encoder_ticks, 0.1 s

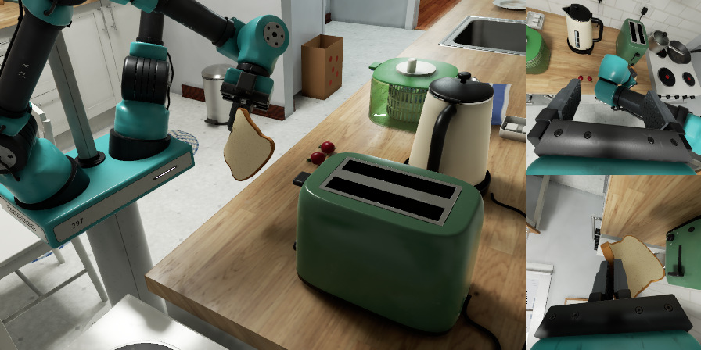R joints -45 45 98 -49 89 -55, 547 43 177, 17 -70 -69, 86 45 -25, 7. L joints -40 -22 133 -64 42 -110, 387 205 436, 84 -11 -53, -4 -99 13, 94. Camera 1140 -538 596, -57 62 -55, 76 65 -6
1534,2558,3166,1493,3064,1427,7,1591,1799,3556,1323,2529,801,94

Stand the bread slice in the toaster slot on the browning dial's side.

1562,2534,3120,1537,3023,1510,8,1591,1799,3556,1323,2530,801,94
